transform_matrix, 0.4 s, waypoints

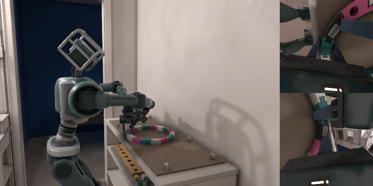R 384 93 61, -67 4 -74, -74 5 67, 0. L 343 30 38, 1 0 -100, 98 -20 1, 44. Base. Camera -95 -1328 512, 35 92 -14, 93 -36 0
right matrix: -0.065 -0.742 -0.667 0.384 -0.998 0.049 0.042 0.093 0.002 0.668 -0.744 0.061; gripper: 0.000
left matrix: 0.202 0.979 0.009 0.343 0.979 -0.202 0.004 0.030 0.006 0.008 -1.000 0.038; gripper: 0.044
base: 0.000 0.000 0.000

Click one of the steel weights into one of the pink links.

right matrix: -0.056 -0.741 -0.669 0.409 -0.998 0.042 0.036 0.091 0.001 0.670 -0.742 0.091; gripper: 0.036
left matrix: 0.203 0.979 0.002 0.343 0.979 -0.203 0.001 0.031 0.001 0.002 -1.000 0.077; gripper: 0.036
